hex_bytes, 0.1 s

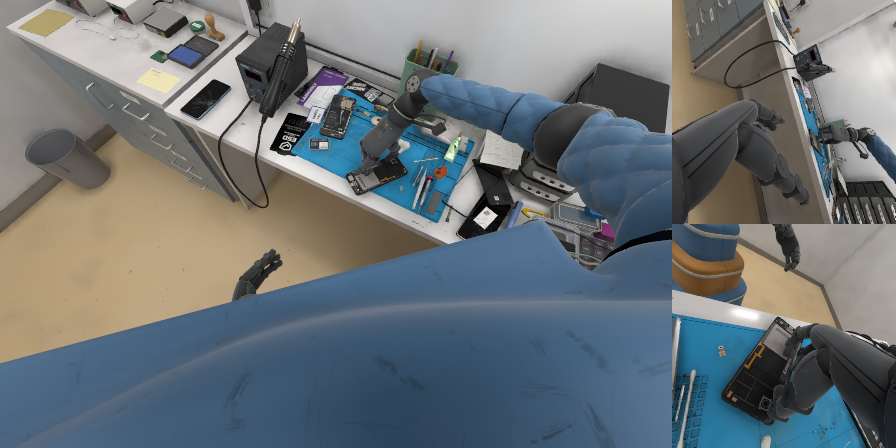R 116 609 446, 9 100 4, -89 10 -45, 28, tips 17 16 108, 27 77 109, 6 44 75, -13 40 67. L -124 583 134, 87 -8 48, 42 -37 -83, 96, tips 17 13 122, 29 -106 124, 6 -107 125, -18 -107 121. Head -15 66. Camera 1371, 0 91 40, 100 0 0

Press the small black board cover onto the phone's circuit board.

7FB7F47FE800800800B3C800800800800800800800800800800800800800800800800800800000800800800800800800800800800800800800800800
